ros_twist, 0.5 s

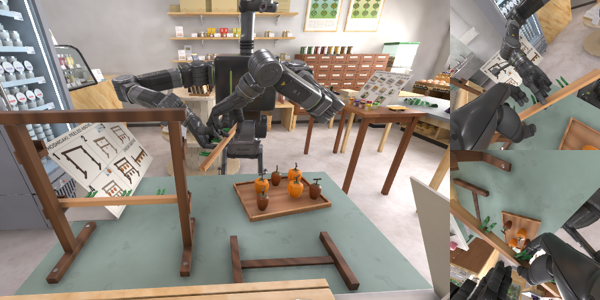R 411 -71 225, 16 99 2, -6 3 -100, 10, tips 15 33 124, 23 58 126, 7 58 125, -10 43 56, -22 42 51. L 459 -62 263, -7 1 -100, 22 98 0, 48, tips 15 -16 124, 23 -79 125, 6 -78 126, -10 -40 63, -22 -40 56. Base. Camera 1063 -20 491, -90 -7 -43, -8 100 -1

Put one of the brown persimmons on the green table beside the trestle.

right_twist: {linear: {x: 0.104, y: -0.135, z: 0.070}, angular: {x: -0.15, y: 0.04, z: -0.68}}
right_gripper: {position: 0.000}
right_thumb: {thumb_x: 0.000, thumb_y: 0.000, thumb_z: 0.000}
right_index: {index_x: 0.000, index_y: 0.000, index_z: 0.000}
right_middle: {middle_x: 0.000, middle_y: 0.000, middle_z: 0.000}
right_ring: {ring_x: 0.000, ring_y: 0.000, ring_z: 0.000}
right_little: {little_x: 0.000, little_y: 0.000, little_z: 0.000}
left_twist: {linear: {x: -0.018, y: 0.156, z: -0.039}, angular: {x: -0.22, y: 0.19, z: 0.92}}
left_gripper: {position: 0.051}
left_thumb: {thumb_x: 0.000, thumb_y: 0.000, thumb_z: 0.000}
left_index: {index_x: 0.000, index_y: 0.003, index_z: 0.000}
left_middle: {middle_x: 0.000, middle_y: 0.000, middle_z: 0.000}
left_ring: {ring_x: 0.000, ring_y: 0.000, ring_z: 0.005}
left_little: {little_x: 0.000, little_y: 0.000, little_z: 0.005}
cmd_vel: {linear: {x: 0.000, y: 0.000}, angular: {z: 0.000}}
